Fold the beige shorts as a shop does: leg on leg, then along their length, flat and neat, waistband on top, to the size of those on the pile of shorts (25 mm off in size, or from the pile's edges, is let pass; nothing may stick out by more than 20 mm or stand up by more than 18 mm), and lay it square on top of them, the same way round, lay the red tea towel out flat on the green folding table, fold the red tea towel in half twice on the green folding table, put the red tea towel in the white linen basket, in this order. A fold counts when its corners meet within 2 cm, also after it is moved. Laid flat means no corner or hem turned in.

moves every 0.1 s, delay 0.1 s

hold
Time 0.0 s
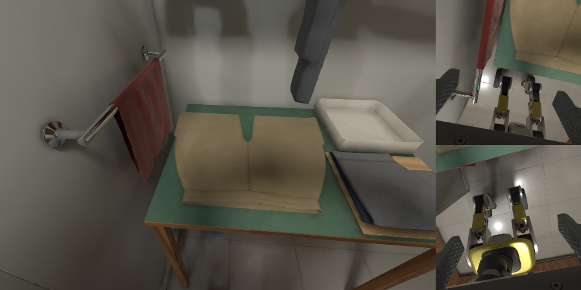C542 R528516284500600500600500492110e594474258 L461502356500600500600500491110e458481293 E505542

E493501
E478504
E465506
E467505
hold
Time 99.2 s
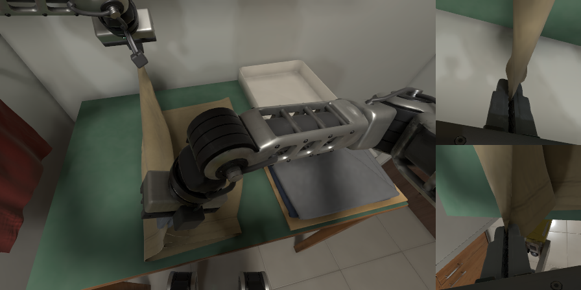C552 R474589278454588488585547523003e567553305 L447563381485575564403500477003e403507297 E500553

R507506501499500502500 L510511503500502500500
R508507501500500502500 L511512503501503500500
R509507501500500502500 L512513503501503500500
R509508501499500502500 L514513503501503500500
R509509502499500502500 L515515504501503500500
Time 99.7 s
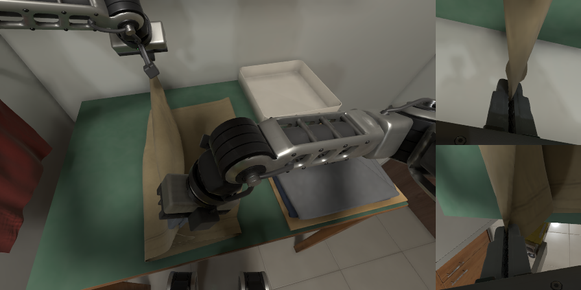C552 R478592278451586487583551522003e574556302 L452570383488575565402500482003e406510300 E500553

R510509502499500503500 L515515504500503500500
R510509502499500503500 L516515504500504500500
R510509502499500503500 L516515504501504500500
R510509502499500503500 L517516504501504500500
R510508502499501503500 L516515504501504500500
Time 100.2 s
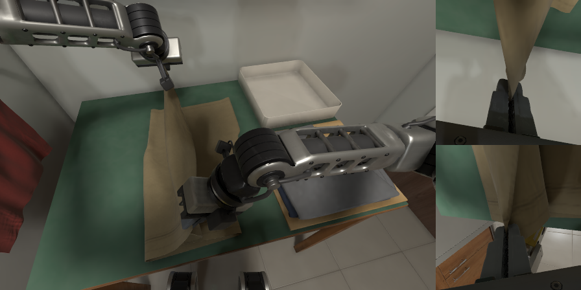C553 R483597280447583486581555521003e583558297 L461578385492574567401500488003e412515304 E500553

R510508501499501503500 L516514503500504500500
R509508501 L514513503500503500500
R508508501500500502500 L514513503501503500500e512504505
R507507501499500503500 L513511504501503500500e511503504
R507506501499501503500 L512510503500503500500e508507503
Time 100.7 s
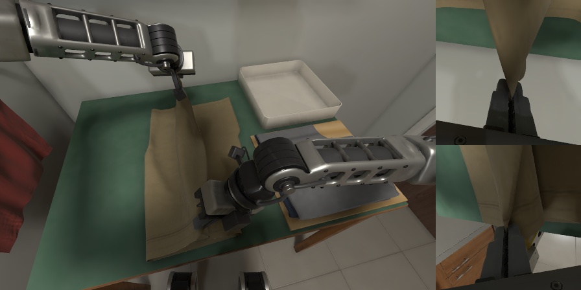C553 R488602280443581485578559520003e591560291 L469586387496573568400500495003e418519307 E500553

R507505502 L510509502500503500500e507507503
R505504501500500501500 L508507502
L505504501500501500500
R501501500
hold
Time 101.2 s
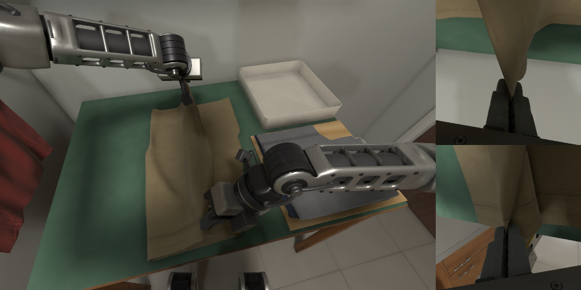C553 R491604281441579485577561519003e596560287 L474590388499573568400500498003e422522308 E500553

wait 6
R501501500499500501500 L503502501500501500500
R503502500499500502500 L506505501
R504503501 L509507502500502500500
R505504501500500501500 L509508503501502500500
R505504501500500501500 L510509502501502500500
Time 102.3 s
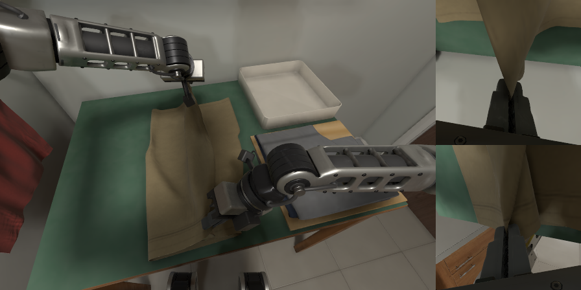C553 R492605281439578485576563519003e597560286 L476591388500573568400500500003e424524309 E500553

R505505501499500502500 L511510502501502500500
R506505501499500502500 L513510503500503500500
R506505501500500502500 L514512503500503500500
R506505501500500502500 L514512504501503500500
R506506501499500502500 L514512503501503500500
